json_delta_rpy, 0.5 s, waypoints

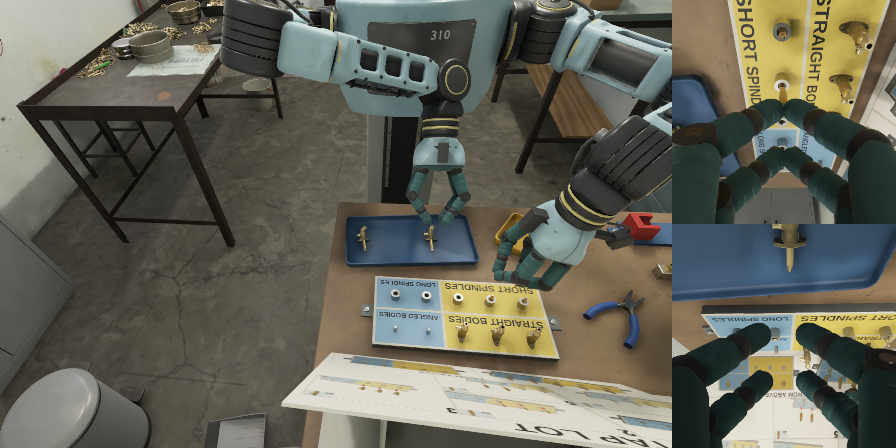R 395 35 100, 63 0 -78, 0 100 1, 15, tips 19 -16 131, 19 15 131, -19 16 131, -19 -16 131. L 514 137 105, 1 -29 -96, 100 -1 2, 0, tips 19 7 131, 19 -8 131, -19 -5 130, -19 6 130. Base. Camera 845 -66 567, -67 -11 -74, -10 99 -6

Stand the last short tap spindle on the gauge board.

{"right": {"position": {"x": -35.8, "y": -10.8, "z": -6.0}, "rotation": {"roll": 0.3, "pitch": 5.5, "yaw": 1.0}, "grip": 0.14, "thumb": {"thumb_x": 0.0, "thumb_y": 0.5, "thumb_z": 0.3}, "index": {"index_x": 0.0, "index_y": 0.3, "index_z": 0.3}, "middle": {"middle_x": 0.0, "middle_y": 1.3, "middle_z": 0.1}, "ring": {"ring_x": 0.0, "ring_y": -1.2, "ring_z": 0.1}}, "left": {"position": {"x": -0.6, "y": -77.6, "z": -33.6}, "rotation": {"roll": -0.3, "pitch": 0.3, "yaw": 0.2}, "thumb": {"thumb_x": 0.0, "thumb_y": -8.7, "thumb_z": -4.6}, "index": {"index_x": 0.0, "index_y": 13.3, "index_z": -6.8}, "middle": {"middle_x": 0.0, "middle_y": 12.4, "middle_z": -6.5}, "ring": {"ring_x": 0.0, "ring_y": -12.9, "ring_z": -6.1}}, "base": {"forward": 0.0, "left": -0.2, "turn_left": 0.0}}
